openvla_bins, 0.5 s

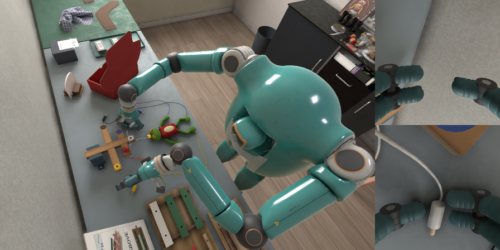R -277 11 977, -18 57 80, -93 -36 6, 21, tips 0 -21 130, 12 16 130, -12 18 131. L -219 204 679, -85 48 20, -23 0 -97, 26, tips 0 23 129, 12 -21 131, -12 -21 130. Base. Camera 865, 11 -53 -84

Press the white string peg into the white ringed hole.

127 131 128 129 108 104 53 128 128 128 128 128 128 128 128 128 128 128 128 128 128 128 52 128 128 128 128 128 128 128 128 128 128 128 128
